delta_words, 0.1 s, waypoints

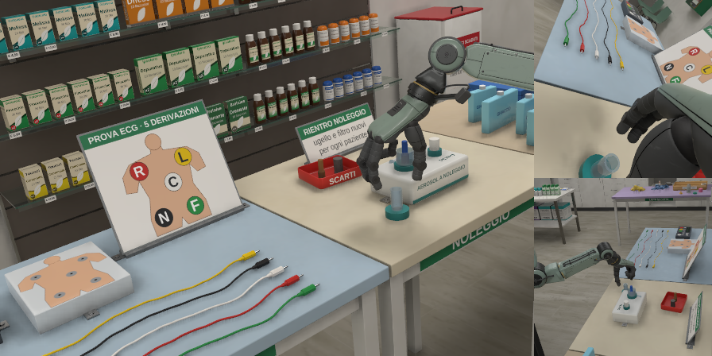R 208 501 1191, 0 100 0, -99 0 -14, 68, tips 19 13 149, 30 100 150, 8 99 150, -13 48 79. Base. Camera 1452, -5 37 93, 99 12 0

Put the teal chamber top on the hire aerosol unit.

R down 2 away 1 cw 1 close 1t500501500i500498500m500498500r499500501 B500500500
